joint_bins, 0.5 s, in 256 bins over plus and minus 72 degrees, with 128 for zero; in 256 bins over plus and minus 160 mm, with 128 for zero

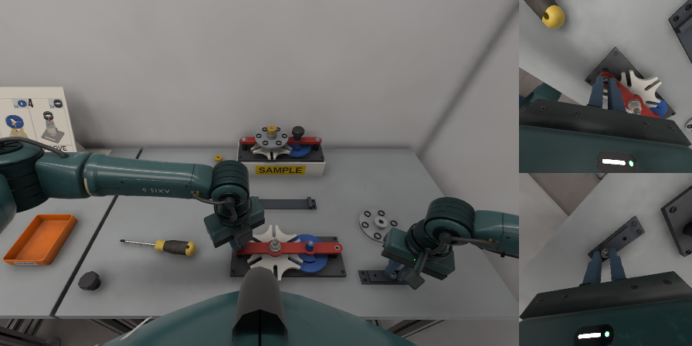R joints 61 73 -94 121 -115 68 -100, 322 -308 26, -1 1 -100, 45 89 0, 16. L joints 75 25 -99 108 -108 80 116, 369 49 68, 1 0 -100, 50 -86 0, 10. Torso joints 496. Base. Head 0 46. Camera 110 0 566, 70 0 -72, 0 -100 0

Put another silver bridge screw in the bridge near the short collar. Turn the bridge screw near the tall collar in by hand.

128 128 128 128 128 128 128 76 128 128 128 128 128 128 128 0 128 128 128 128 128 128
